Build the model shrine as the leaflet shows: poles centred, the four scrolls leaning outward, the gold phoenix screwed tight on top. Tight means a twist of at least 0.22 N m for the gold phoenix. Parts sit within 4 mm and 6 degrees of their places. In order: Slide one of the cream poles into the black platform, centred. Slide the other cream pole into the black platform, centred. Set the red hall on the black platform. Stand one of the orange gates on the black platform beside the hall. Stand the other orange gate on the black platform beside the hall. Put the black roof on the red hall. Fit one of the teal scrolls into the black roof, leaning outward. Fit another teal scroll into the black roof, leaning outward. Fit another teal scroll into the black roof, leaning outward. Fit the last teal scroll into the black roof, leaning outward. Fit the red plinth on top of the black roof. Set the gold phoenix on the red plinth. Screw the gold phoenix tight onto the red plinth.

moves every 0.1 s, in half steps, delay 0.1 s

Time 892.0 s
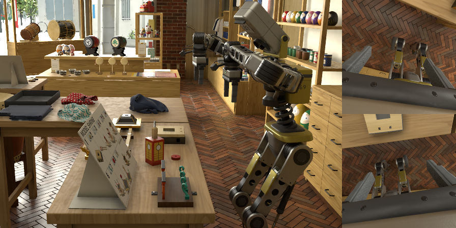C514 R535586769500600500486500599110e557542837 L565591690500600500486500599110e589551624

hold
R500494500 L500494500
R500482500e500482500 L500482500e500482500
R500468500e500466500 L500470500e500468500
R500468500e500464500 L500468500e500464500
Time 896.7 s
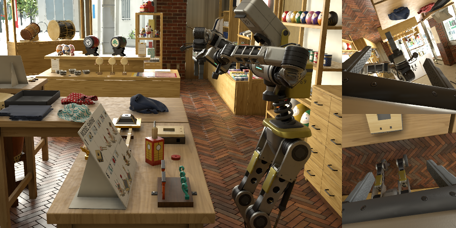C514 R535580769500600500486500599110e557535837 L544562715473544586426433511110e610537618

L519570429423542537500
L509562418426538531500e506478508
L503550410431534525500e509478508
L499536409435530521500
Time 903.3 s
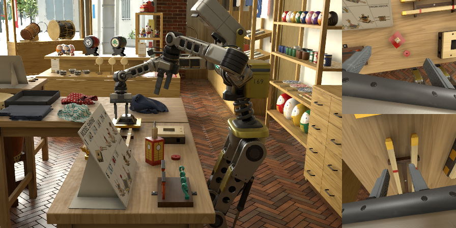C514 R435638762503597475600499508042e496568808 L490579668476597508531500595110e555541615

R490516494
hold
hold
R500500500
R500502500
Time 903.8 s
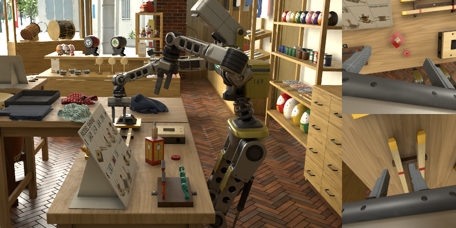C514 R434640761501597474600500504042e496569807 L490579668476597508531500595110e555541615

R498512499
R497524497
R497536495
R499544492
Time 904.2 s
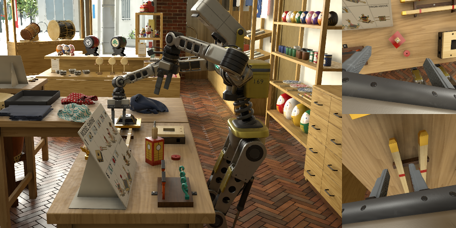C514 R434644760501597474600500504042e496572805 L490579668476597508531500595110e555541615

R499542492
R501536490
R501524493
R501514496
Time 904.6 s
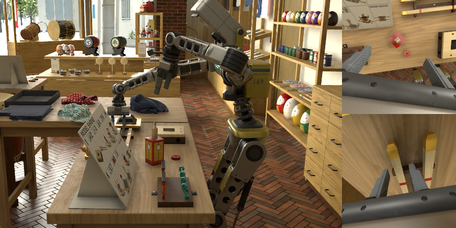C514 R434652758501597474600500504042e496577800 L490579668476597508531500595110e555541615

R498508499
hold
R500500500
R500498500500500500460
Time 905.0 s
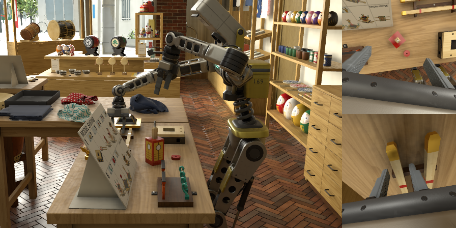C514 R434653758501597474600500504042e496578799 L490579668476597508531500595110e555541615

R499498502500500500460
R500500500500500500473
hold
hold
hold
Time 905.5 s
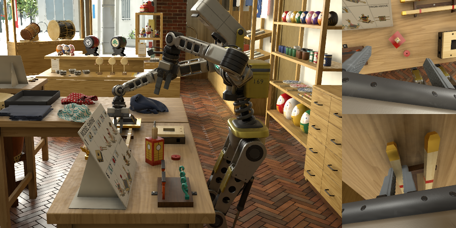C514 R434653758501597474600500504015e496578800 L490579668476597508531500595110e555541615

R500494500
R502482501 L503502500497502500500
R503454505 L502506501
R505428512 L500510500
R516416530497500497500 L500508500
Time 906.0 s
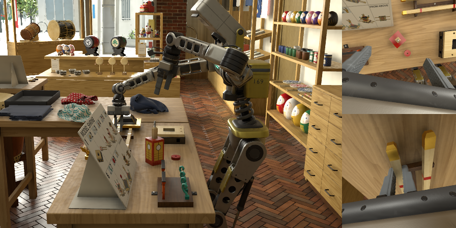C514 R434649759501597474600500504015e496575803 L490580668476597507531501595110e555541615

R529422549494500495500e513444583
R541444569490500494500
R546466582488500492500
R549484587485500490500
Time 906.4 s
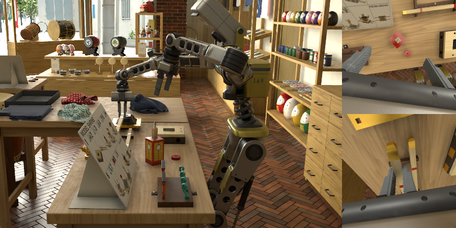C514 R439633768503596471600498504015e499564820 L490580668475597507531501595110e555541615

R551492588485502490500
R554502588487502491500
R551504588488500492500
R549508590490500494500
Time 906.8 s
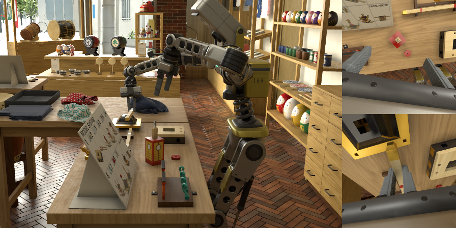C514 R452631790509591460600492504015e512565843 L490581668476597507531501595110e555541615

R549512590491500495500
R549514590494500495500
R549514590
R548516591500502500500
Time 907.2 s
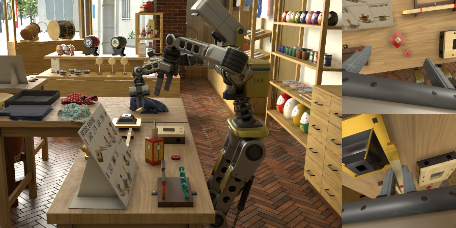C514 R462633809512589455599489504015e524566854 L490581668476597507531501595110e555541615

R547518593502502501500
R547520593506500502500
R545520592507500504500
R547522593510500506500
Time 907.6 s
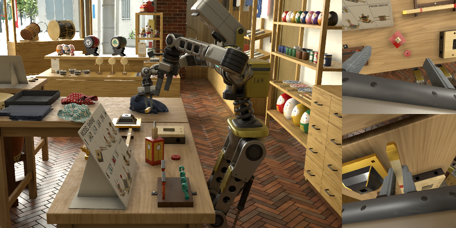C514 R472637829510590457599490503015e537566862 L490581668476597507531501595110e555541615

R547524593513502506500
R545528592513502506500
R542534589513500506500
R534546577513500509500
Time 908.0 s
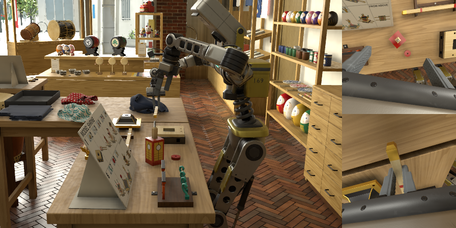C514 R481642846506593465600494502015e546566866 L491581668476597507531501595110e555541615

R526554559512500508500
R515550531509502505500
R506536508507502504500
R500518497503500503500
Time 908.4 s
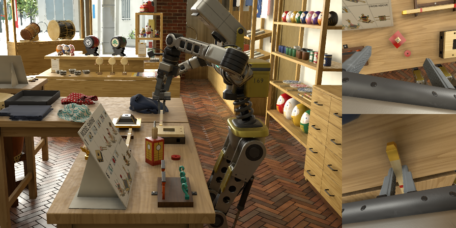C514 R487653859501596473600499501015e550567867 L490581668476597507531501595110e555541615

R500506497
hold
hold
R498500496
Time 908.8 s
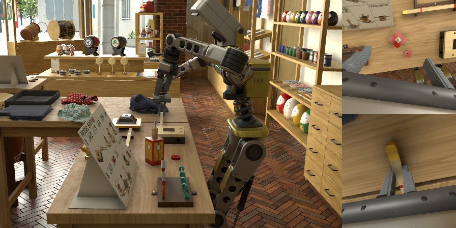C514 R487655859500597474600500501015e550567867 L490581668476597507531501595110e555541615

R497500492497500500500
R496500483
R497500479497500500500
R498500475
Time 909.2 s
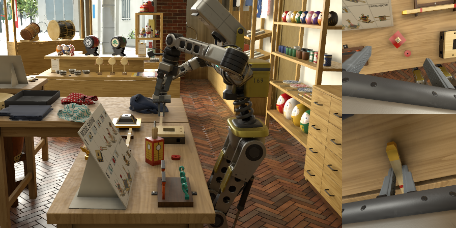C514 R487655856500596473600500501015e550568867 L490581668476597507531501595110e555541615

R498500475
R498500475
R501500474
R501500480498500499500
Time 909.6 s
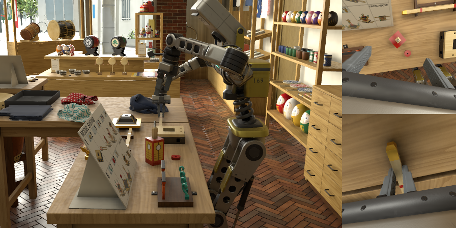C514 R486655851500596473600500501015e550568867 L490581668476597507531501595110e555541615

R502500486
R499500492
hold
hold
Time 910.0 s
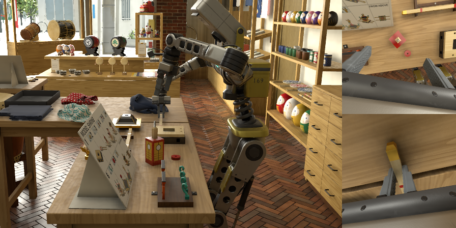C514 R486655848501596472600500501015e549568867 L490581668476597507531501595110e555541615

hold
R501498493
R500498482
R500500469499498502500
R501500456
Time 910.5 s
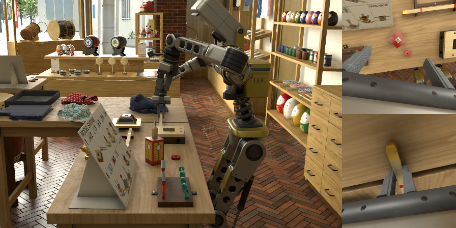C514 R486655846501596472600500501015e549568867 L490581668476597507531501595110e555541615

R503500444
R501500438
R501500435
R501500435
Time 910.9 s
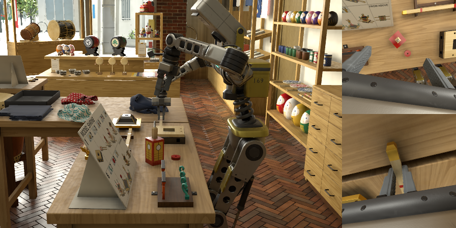C514 R487655835500596472600500502015e548568866 L490581668476597507531501595110e555541615

R502500433
R503500429
R502500430
R502500430e472502489
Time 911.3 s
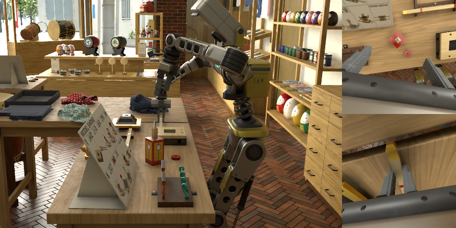C514 R487655822500596473600500502016e544569865 L490581668476597507531501595110e555541615

R502502430e469504487
R503502432e468504485
R503502432
R502502433
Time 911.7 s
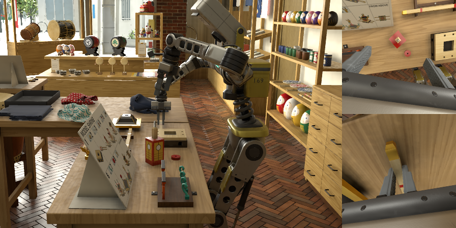C514 R487655806500596473600500502015e536570862 L491581668476597507531501595110e555541615

R502502433
R502502436
R500502445
R501502456
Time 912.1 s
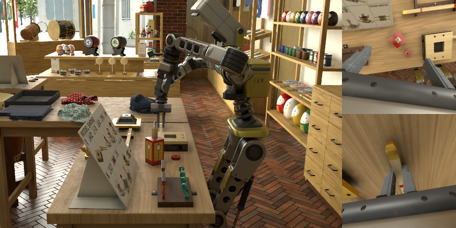C514 R487655794500596473600500502015e531572858 L491581668476597507531501595110e555541615

R500502469
R501502480
R501500490
hold
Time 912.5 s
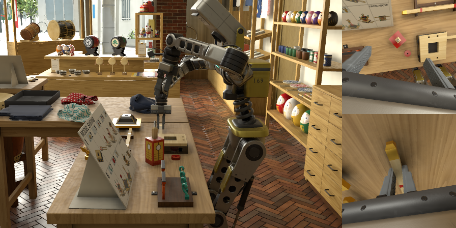C514 R488655787500596473600500502015e527573856 L490581668476597507531501595110e555541615

hold
hold
R499502504
R500504513497500500500
R499504526
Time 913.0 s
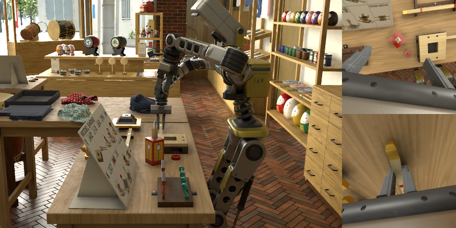C514 R488655787500596472600500502015e527573855 L490581668476597507531501595110e555541615

R497504537
R498502543
R498502543
R498502536
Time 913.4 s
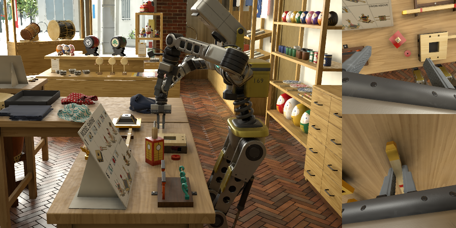C514 R488655793501596470600500502015e532573859 L490581668476597507531501595110e555541615

R498502527
R498502517
hold
hold
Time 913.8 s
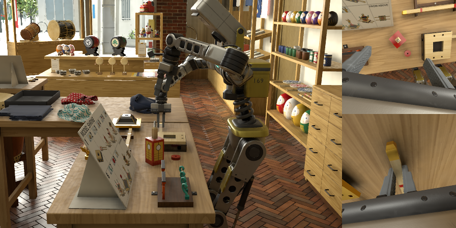C514 R487655797500596470600500502015e533572860 L491581668476597507531501595110e555541615

R498502514
R499502526
R499502541
R498502554
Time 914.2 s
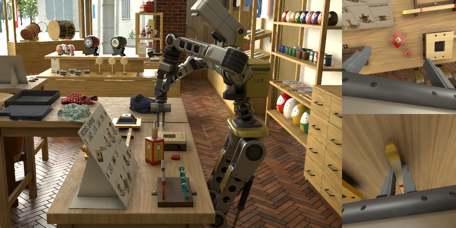C514 R487655800500596470600500502015e534572860 L490581668476597507531501595110e555541615

R498502561
R496504563
R496504563
R498502564
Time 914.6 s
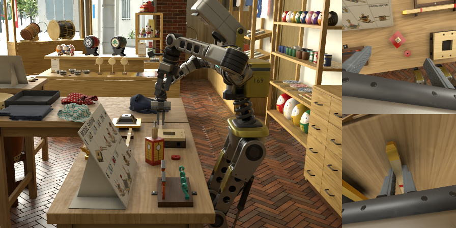C514 R487655812501595470600500502015e540571863 L491581668476597507531501595110e555541615

R498502564
R499502560
R499504547
R498504533
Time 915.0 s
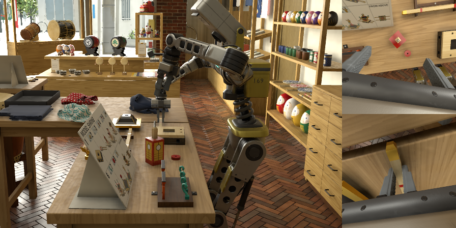C514 R487655825500595470600500502015e545569865 L491581668476597507531501595110e555541615

R499502520
hold
hold
R502498504504502501500
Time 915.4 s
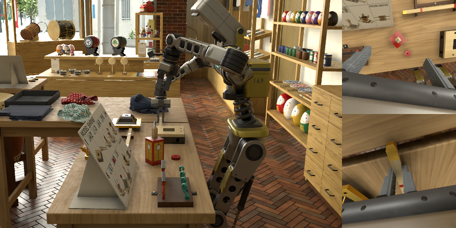C514 R486655826500595470600500502015e546569866 L491581668476597507531501595110e555541615

R505494504506502500500
R503496497
R500498484503500500500
R499500470e485498495
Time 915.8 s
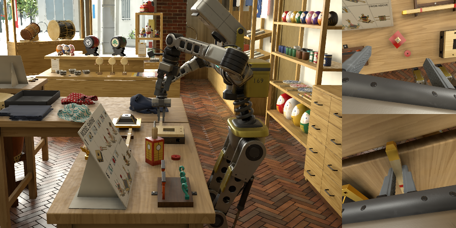C514 R487655825500596472600500501015e546569866 L490581668476597507531501595110e555541615

R500500463e485496495
R500498463
R500498466
R498500480
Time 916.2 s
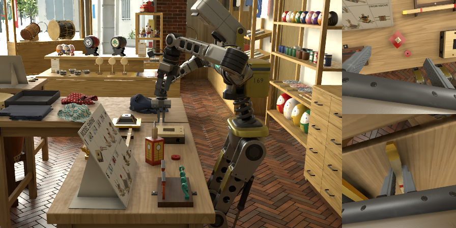C514 R487654818500596473600500501015e543569865 L490581668476597507531501595110e555541615

hold
R500500500
hold
R501500498
R501500490
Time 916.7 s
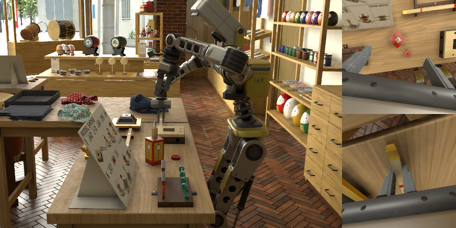C514 R487655817500596473600500501015e542569864 L490581668476597507531501595110e555541615

R500500482
R500498466
R501498453
R500500448
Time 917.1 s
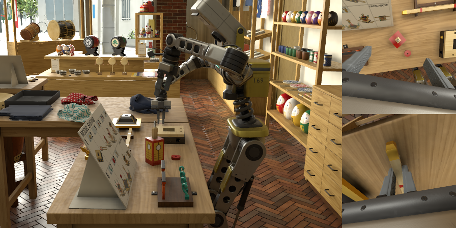C514 R487654810500596473600500501015e540570863 L490581668476597507531501595110e555541615

R500500448
R502500446
R500500448
R500498448e467500483
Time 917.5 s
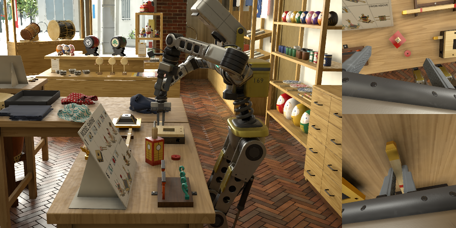C514 R487655800500596473600500501015e535571861 L490581668476597507531501595110e555541615

R500498448e467504480
R501498453e470504480
R501500462e477506483
R499500473
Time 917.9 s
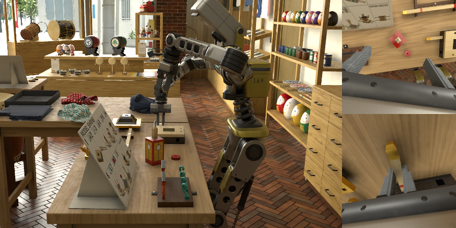C514 R487654790500596474600500501015e528572857 L490580668475597507531501595110e555541615

R499500483
R501500493
hold
hold
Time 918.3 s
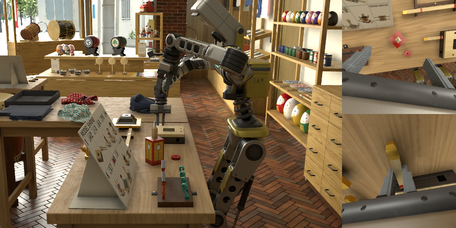C514 R487654787500596473600500501015e526573855 L490581668476597507531501595110e555541615

R500500500
R500500500500500500521
hold
hold
hold
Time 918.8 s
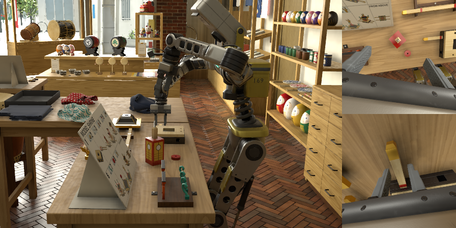C514 R487654787500596473600500501036e526573855 L490581668476597507531501595110e555541615

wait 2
R500488500 L498494514500504500500
R498472499 L497488534500512500500
R491448492503500500500 L495492567500524500500
R479432482506500500500 L494500593500532500500
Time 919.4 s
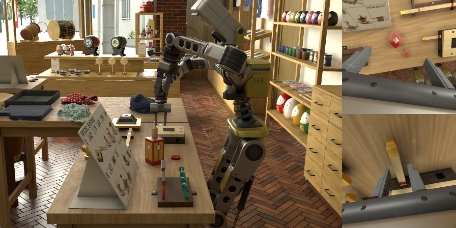C514 R487650787500596474600500501036e526571855 L490579673476597509537501593110e551537617

R454444461510500501500 L497506602500536500500e444456541
R433466446513498500506 L499506594503532500500e451460542
R423482436516498500500 L500502568503522500500
R420488437518498500500 L500496543503514500500
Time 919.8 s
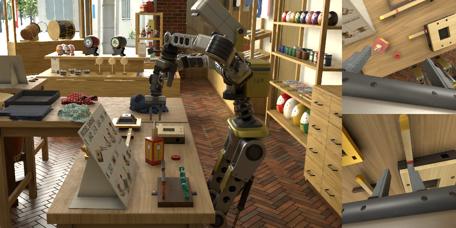C514 R476640778500598481600500502042e513568844 L490580693479597514558500581110e540529626

R419490438518498500500 L500494521
R418492443517498502500
R421496448514500502500 L500500500
R427502453511500502500
